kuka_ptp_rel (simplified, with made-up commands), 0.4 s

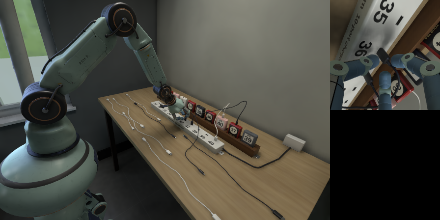R joints 3 38 111 4 -13 -7, 616 -32 75, 63 -5 -78, 78 2 63, 20, tips 0 -18 146, 16 9 146, -15 9 147. Torso joints 314. Base. Camera 29 -621 556, 53 70 -48, 81 -59 3

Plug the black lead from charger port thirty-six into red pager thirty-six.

PTP_REL {A1 0.00, A2 -6.68, A3 5.34, A4 0.46, A5 2.07, A6 -2.39}
GRIP(20.5)
